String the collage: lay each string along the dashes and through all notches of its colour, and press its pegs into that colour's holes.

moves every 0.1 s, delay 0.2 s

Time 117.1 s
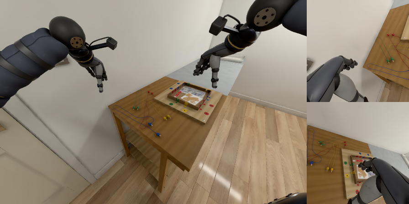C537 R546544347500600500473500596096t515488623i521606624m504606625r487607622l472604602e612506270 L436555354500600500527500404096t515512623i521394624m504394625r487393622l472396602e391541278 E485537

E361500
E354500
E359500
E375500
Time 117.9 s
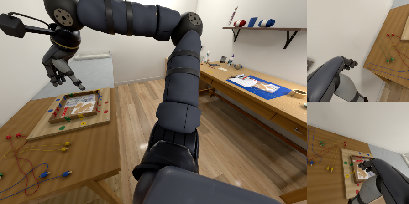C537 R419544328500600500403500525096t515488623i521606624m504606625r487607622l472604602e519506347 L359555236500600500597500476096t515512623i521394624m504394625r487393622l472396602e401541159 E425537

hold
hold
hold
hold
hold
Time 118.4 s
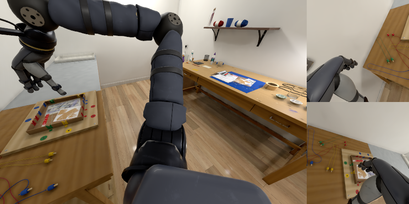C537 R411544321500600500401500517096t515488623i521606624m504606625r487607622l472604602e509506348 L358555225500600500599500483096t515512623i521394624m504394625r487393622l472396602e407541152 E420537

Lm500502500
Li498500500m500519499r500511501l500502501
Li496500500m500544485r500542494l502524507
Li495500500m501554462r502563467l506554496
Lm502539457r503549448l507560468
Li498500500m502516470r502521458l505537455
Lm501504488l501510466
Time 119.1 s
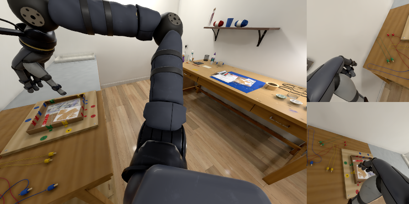C537 R411544321500600500401500517096t515488623i521606624m504606625r487607622l472604602e509506348 L358555225500600500599500483080t515512623i517394624m505440608r488440612l475425609e407541152 E420537

Lm500501494
Lt500499500i500501500m500500496r500499495l500499494
L500499500t500491501i500509501
L500498500t500486501i500512501l501499498
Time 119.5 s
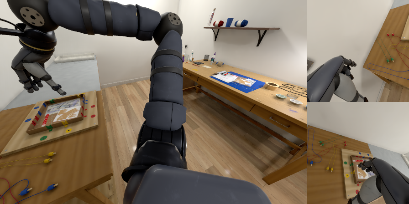C537 R411544321500600500401500517096t515488623i521606624m504606625r487607622l472604602e509506348 L358555225500600500599500483072t515512623i515395624m506457577r490461570l478462563e407541152 E420537

L500497500t500485501i500515501
Lt500487500i500514500
Lt500487500i500513500
Lt500487500i500512500
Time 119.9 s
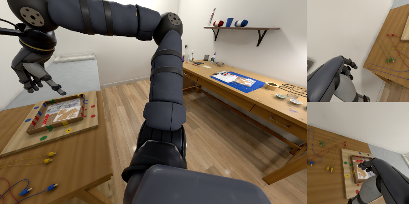C537 R411544321500600500401500517096t515488623i521606624m504606625r487607622l472604602e509506348 L358554225500600500599500483051t515499624i515408625m506456575r490459566l479461560e407541152 E420537

Lt500488500i500512500
Lt500490500i500512500
Lt500491500i500505500 B500500496
Lt500498500i500504500 B500500489
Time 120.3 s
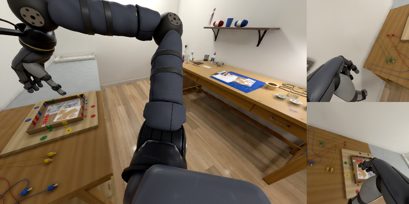C537 R411544321500600500401500517096t515488623i521606624m504606625r487607622l472604602e509506348 L358554225500600500599500483027t515483624i515425625m506456575r490459566l479461560e407541152 E420537

Lt500497500 B500500482
Lt500496499i500505499m500500499 B500500476
R501500501 L501500501t500499500i499500500m500500499 B500500469
Lt500495499i500505499 B500500463
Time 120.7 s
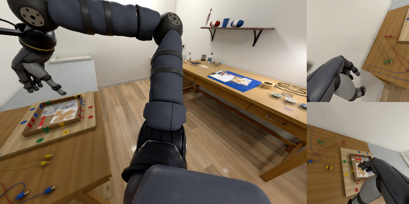C537 R411544321500600500401500517096t515488623i521606624m504606625r487607622l472604602e509506348 L358554225500600500599500483017t515476624i516432625m506456575r490459566l479461560e407541152 E420537

L500500501t500501500i500499500m500500501 B500500458
Lt500496499i500504499m500500501 B500500453
R501500501 Lt500502501i500498501 B500500447
Lt500497500i500502500m500500499 B500500442
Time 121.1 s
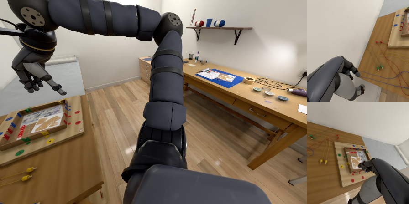C537 R411544321500600500401500517096t515488623i521606624m504606625r487607622l472604602e510506348 L358554226500600500599500483011t515472624i515435625m506456574r490459566l479461560e407541152 E420537

L501499501t500501501i500498501m499500500 B500500437
Lt500501500m499500500 B500500433
Lm500500501 B500500429
B500500426
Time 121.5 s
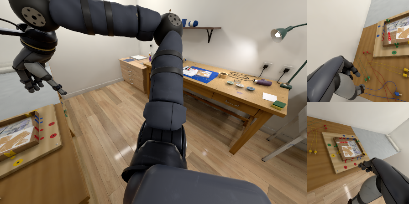C537 R411544322500600500401500517096t515488623i521606624m504606625r487607622l472604602e510506348 L358554226500600500599500483011t515471624i516435625m506457574r490459566l479461560e407541152 E420537

B500500424
R501499500 B500500421
B500500419
L501500501 B500500417
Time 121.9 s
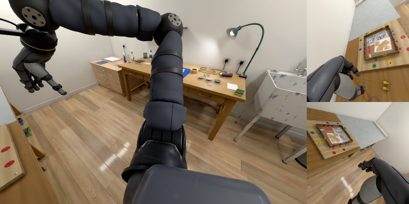C537 R411544322500600500401500517096t515488623i521606624m504606625r487607622l472604602e510506348 L358554226500600500599500483013t515473624i516433626m506457575r490459566l479461560e407540152 E420537

B500500417
B500500416
B500500416
B500500417
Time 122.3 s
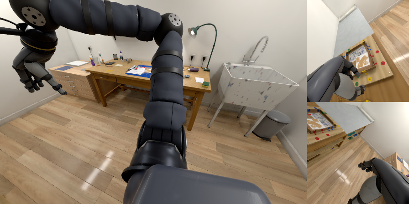C537 R411544322500600500401500517096t515488623i521606624m504606625r487607622l472604602e510506348 L358554226500600500599500483013t515473624i516433626m506457575r490459566l479461560e407540152 E420537

B500500419
B500500420
B500500422
B500500425
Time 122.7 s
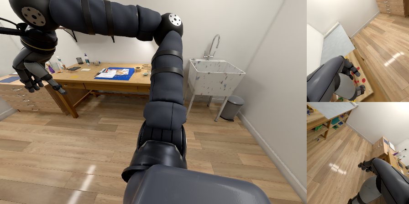C537 R411544322500600500401500517096t515488623i521606624m504606625r487607622l472604602e510506348 L358554226500600500599500483013t515473624i516433626m506457575r490459566l479461560e407540152 E420537

L500500499 B500500429
B500500432
R500500499 B500500436
B500500441
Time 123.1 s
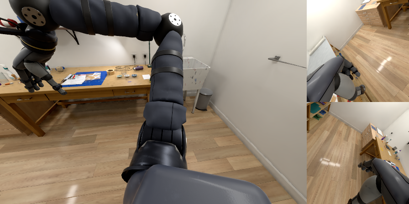C537 R411544322500600500401500517096t515488623i521606624m504606625r487607622l472604602e510506348 L358554226500600500599500483013t515473624i516433626m506457575r490459566l479461560e407540152 E420537

B500500446
B500500451
L500499499 B500500457
B500500463
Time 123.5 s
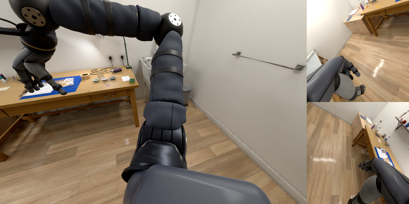C537 R411544322500600500401500517096t515488623i521606624m504606625r487607622l472604602e510506348 L358554226500600500599500483013t515473624i516433626m506457575r490459566l479461560e407541152 E420537

L500500498 B500500468
R499500499 B500500474
B500500481
B500500488
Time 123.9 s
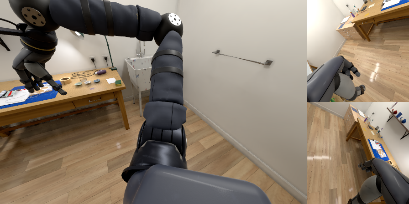C537 R411544322500600500401500517096t515488623i521606624m504606625r487607622l472604602e510506348 L358554226500600500599500483013t515473624i516433626m506457575r490459566l479461560e407541152 E420537

R500499499 L500500499 B500500494
B503500501
R500500499 B509500509
B517500517
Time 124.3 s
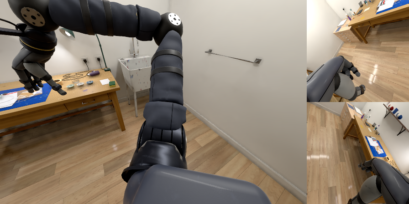C537 R411544321500600500401500517096t515488623i521606624m504606625r487607622l472604602e510506348 L358554225500600500599500483013t515473624i516433626m506457575r490459566l479461560e407541152 E420537

B525501525
R496501499 L497502499 B533501533
L498501498 B541501538
B547502543
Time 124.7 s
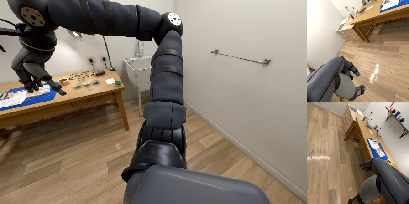C537 R411544321500600500401500517096t515488623i521606624m504606625r487607622l472604602e509506348 L358554225500600500599500483013t515473624i516433626m506457575r490459566l479461560e406541152 E420537

L498501499 B552502550
R498500499 B557503555
B562503558
B566504561
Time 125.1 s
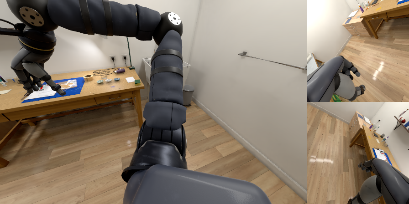C537 R411544321500600500401500517096t515488623i521606624m504606625r487607622l472604602e509506347 L358554225500600500599500483013t515473624i516433626m506457575r490459566l479461560e406541151 E420537

B568504564
B569504565
B570504564
L501499498 B569504565
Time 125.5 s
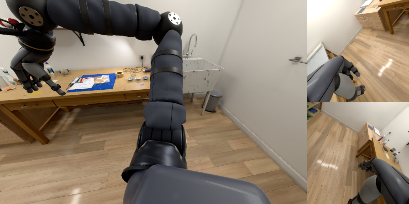C537 R411544321500600500401500517096t515488623i521606624m504606625r487607622l472604602e509505347 L358554225500600500599500483013t515473624i516433626m506457575r490459566l479461560e407541151 E420537

R500500499 B568505564
B565504562
B562504557
B558503553
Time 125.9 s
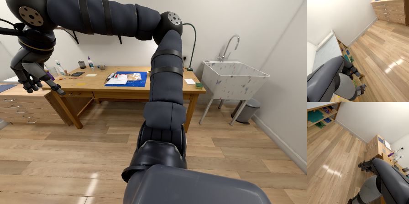C537 R411544321500600500401500517096t515488623i521606624m504606625r487607622l472604602e509505347 L358554225500600500599500483013t515473624i516433626m506457575r490459566l479461560e407541151 E420537

L502499500 B553503548
B547503543
B540502537
B533502529
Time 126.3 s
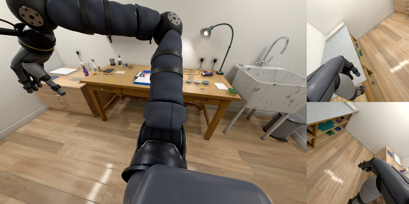C537 R411544321500600500401500517096t515488623i521606624m504606625r487607622l472604602e510505347 L358554225500600500599500483013t515473624i516433626m506457575r490459566l479461560e407541151 E420537

B526501523
R503499501 L502498501 B518501516
R503499501 L502499502 B510501508
hold
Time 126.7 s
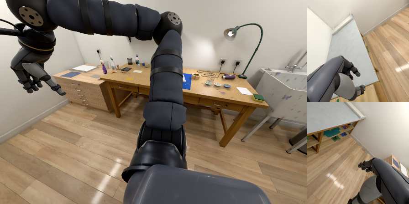C537 R411544321500600500401500517096t515488623i521606624m504606625r487607622l472604602e510505348 L358555225500600500599500483013t515473624i516433626m506457575r490459566l479461560e407541152 E420537

hold
hold
hold
hold
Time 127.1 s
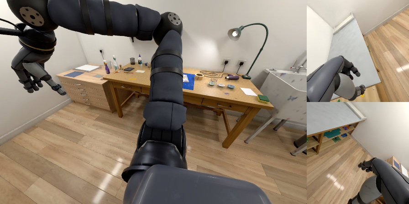C537 R411544321500600500401500517096t515488623i521606624m504606625r487607622l472604602e509506348 L358554225500600500599500483013t515473624i516433626m506457575r490459566l479461560e407541152 E420537

L499500500
hold
hold
hold
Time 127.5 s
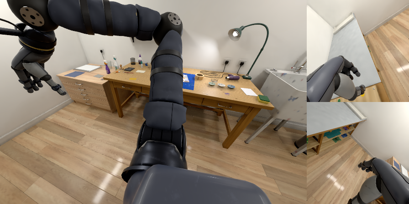C537 R411544321500600500401500517096t515488623i521606624m504606625r487607622l472604602e510506348 L358554225500600500599500483013t515473624i516433626m506457575r490459566l479461560e407541152 E420537

hold
R500499500 L500499500 B500500500
R500494500e500494500 L500494500e500494500
R500487500e500487500 L500487500e500487500
R501481500e500481500 L501481500e500481500
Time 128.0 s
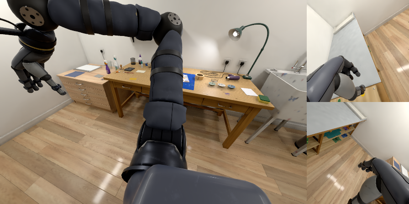C537 R411544321500600500401500517096t515488623i521606624m504606625r487607622l472604602e510506348 L358554225500600500599500483013t515473624i516433626m506457575r490459566l479461560e407541152 E420537

R501476499e500478499 L501476500e500478501
R500474500e500478499 L500474500e500477501
R500476500e500479499 L500476500e500478501
R500481500e500480500 L500481500e500480500
